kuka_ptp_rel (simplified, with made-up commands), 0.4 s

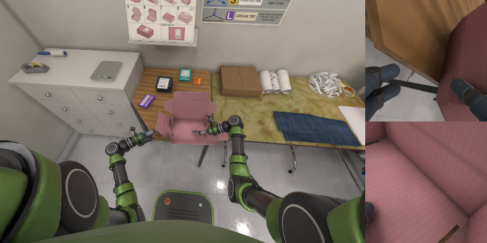R joints 4 11 80 58 -100 8, 594 -68 768, 54 65 -53, 82 -54 18, 120, tips 0 -68 146, 12 70 146, -12 67 147. L joints 33 -12 99 94 -85 72, 482 219 787, 62 -53 -58, 21 -59 78, 56, tips 0 36 145, 12 -37 146, -12 -36 147. Torso joints 550. Base. Camera 100 7 1543, 55 5 -84, 9 -100 0

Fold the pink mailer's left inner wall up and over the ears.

R: GRIP(115.7)
R: SET_thumb({thumb_x 0.0, thumb_y 1.8, thumb_z 0.1})
R: SET_middle({middle_x 0.0, middle_y -1.9, middle_z -0.1})
L: PTP_REL {A1 -5.07, A2 -4.30, A3 7.14, A4 -2.01, A5 11.44, A6 12.29}
L: GRIP(70.2)
L: SET_thumb({thumb_x 0.0, thumb_y 5.6, thumb_z 0.0})
L: SET_index({index_x 0.0, index_y -2.7, index_z 0.0})
L: SET_middle({middle_x 0.0, middle_y -2.0, middle_z 0.0})
